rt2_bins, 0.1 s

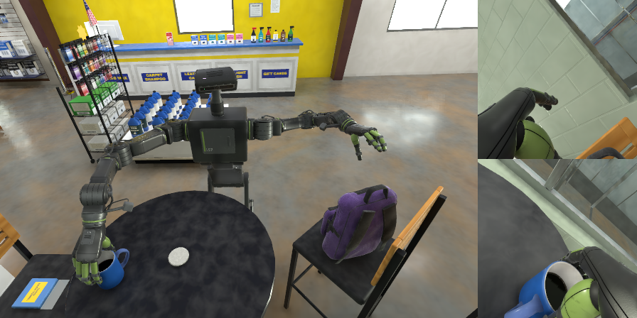R 702 -289 69, 0 -1 -100, 100 -3 0, 77, tips 15 0 126, 21 92 126, 4 93 125, -12 91 122, -28 92 108. L 324 611 209, 71 28 -64, -60 -24 -77, 96, tips 15 12 123, 24 -106 124, 6 -106 125, -10 -40 66, -21 -39 60. Camera 1097 154 744, -81 -4 -58, -3 100 -4

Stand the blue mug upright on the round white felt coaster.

0 128 128 128 128 128 128 90 128 128 128 128 128 128 128 128 128 128 128 128 128 128 128 128 128 128 128 128 128 0 128 128 128 128 128 128 128 128 128 128 128 128 128 128 128
